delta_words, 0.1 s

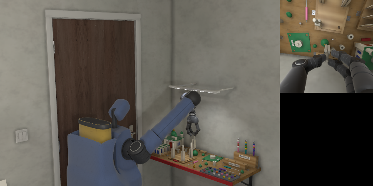R 469 855 3018, 10 99 9, -74 1 67, 8, tips 0 -11 176, 15 23 178, -15 14 176. Base. Camera 1049, 0 16 99, 100 1 0

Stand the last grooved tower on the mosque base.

R left 47 down 10 near 15 tipnear 1 ccw 2 tipleft 1 close 8t500504498i500499500m500495498 B500500500
